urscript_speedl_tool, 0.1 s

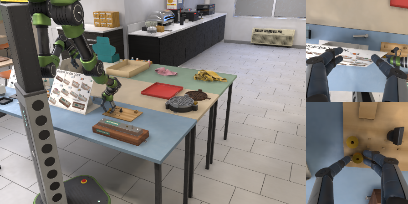R -353 876 1849, 0 100 0, 94 1 -33, 30, tips 0 -24 145, 12 23 147, -12 23 146. L -564 572 2006, 20 93 32, 87 -2 -49, 68, tips 0 43 145, 12 -42 147, -12 -42 146. Base. Camera 902, -1 40 92, 100 2 0

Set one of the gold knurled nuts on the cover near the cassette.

speedl(in_tool([0.000, 0.000, 0.000, 0.00, 0.00, 0.00]), a=5) # right
rq_move(212) # right
set_thumb([0.000, 0.000, 0.000]) # right
set_index([0.000, 0.000, 0.000]) # right
set_middle([0.000, 0.000, 0.000]) # right
speedl(in_tool([0.000, 0.000, 0.000, 0.00, 0.00, 0.00]), a=5) # left
rq_move(117) # left
set_thumb([0.000, 0.000, 0.000]) # left
set_index([0.000, 0.000, 0.000]) # left
set_middle([0.000, 0.000, 0.000]) # left
set_base([0.000, 0.000, 0.00])
